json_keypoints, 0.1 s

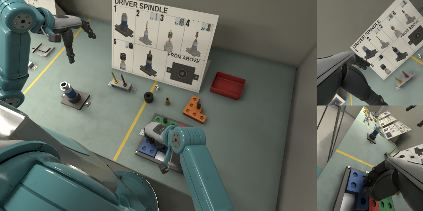R 279 -180 895, -4 8 -100, 38 92 6, 6, tips 14 35 124, 24 57 126, 6 56 125. L 418 125 1114, 0 0 -100, -100 0 0, 96, tips 15 12 123, 21 -106 124, 4 -106 125. Base. Camera 83 -338 1565, 43 27 -86, 41 -91 -8
{"right": {"points": [283.5, -189.3, 1014.8, 273.6, -192.3, 894.5, 283.7, -168.0, 896.0], "thumb": [14.3, 35.2, 123.8], "index": [23.9, 57.0, 125.6], "middle": [5.8, 56.2, 124.6]}, "left": {"points": [417.5, 125.4, 1233.9, 359.5, 125.4, 1113.9, 475.5, 125.4, 1113.9], "thumb": [15.2, 12.0, 123.1], "index": [21.2, -105.7, 124.2], "middle": [4.1, -106.2, 125.3]}, "base": [0.0, 0.0, 0.000]}

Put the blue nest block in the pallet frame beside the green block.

{"right": {"points": [283.2, -188.7, 1013.7, 274.7, -189.3, 893.6, 282.3, -170.8, 894.7], "thumb": [16.3, 46.2, 120.8], "index": [21.9, 48.9, 122.6], "middle": [5.8, 53.0, 123.2]}, "left": {"points": [417.5, 125.7, 1233.8, 359.5, 125.7, 1113.8, 475.5, 125.8, 1113.8]}, "base": [0.0, 0.1, 0.000]}
